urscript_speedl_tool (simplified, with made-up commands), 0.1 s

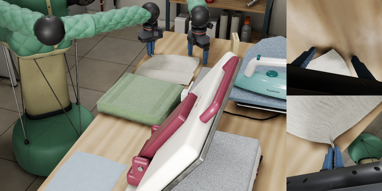R 14 945 1785, 0 100 0, -87 0 -49, 4. L 234 941 1722, 0 100 0, 53 0 -85, 100. Camera 957, -1 56 83, 100 2 0

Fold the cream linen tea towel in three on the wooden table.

right: speedl(in_tool([0.000, 0.000, 0.000, 0.00, 0.00, 0.00]), a=5)
right: rq_move(254)
left: speedl(in_tool([-0.020, -0.012, 0.015, 0.04, -0.01, -0.14]), a=5)
left: rq_move(24)
